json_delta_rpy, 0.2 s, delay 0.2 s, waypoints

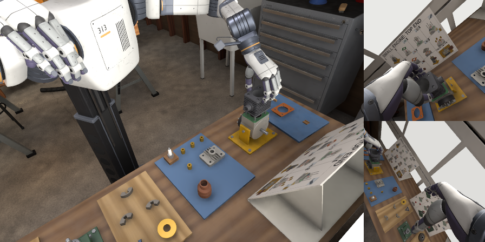R 292 -344 495, 0 0 -100, 100 0 0, 96, tips 15 -12 123, 21 106 124, 4 106 125, -13 107 122, -28 104 102. L 585 69 203, 1 0 -100, -85 53 -1, 52, tips 15 -14 124, 21 -80 126, 4 -80 125, -12 -80 122, -28 -75 109. Base. Camera 659 -577 668, -37 65 -67, 91 41 -10

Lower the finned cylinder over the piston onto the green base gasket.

{"right": {"position": {"x": -0.1, "y": 0.4, "z": -0.6}}, "left": {"position": {"x": 0.2, "y": 0.3, "z": -24.4}, "rotation": {"roll": 0.0, "pitch": -0.1, "yaw": 0.0}, "grip": 0.39, "thumb": {"thumb_x": 1.0, "thumb_y": -42.2, "thumb_z": -13.0}, "index": {"index_x": -0.5, "index_y": 24.8, "index_z": -5.0}, "middle": {"middle_x": -0.1, "middle_y": 13.7, "middle_z": -3.1}, "ring": {"ring_x": 0.6, "ring_y": 6.9, "ring_z": -0.9}, "little": {"little_x": 0.1, "little_y": -0.8, "little_z": 0.0}}, "base": {"forward": 0.1, "left": 0.1, "turn_left": 0.0}}
